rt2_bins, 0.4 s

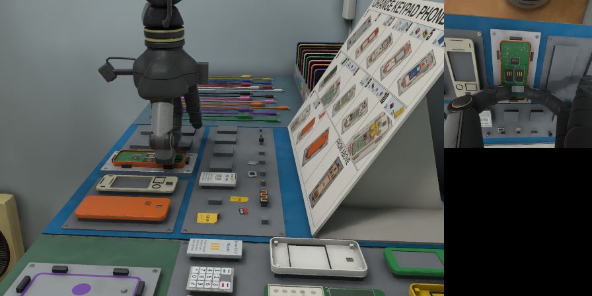R 731 -84 18, 0 5 -100, -1 100 5, 21, tips 0 -23 157, 30 122 160, 0 21 160, -30 122 160. Camera 866 -776 293, -7 93 -35, 100 7 0

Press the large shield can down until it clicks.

0 128 142 130 117 127 126 220 128 128 128 128 128 128 128 128 128 128 128 128
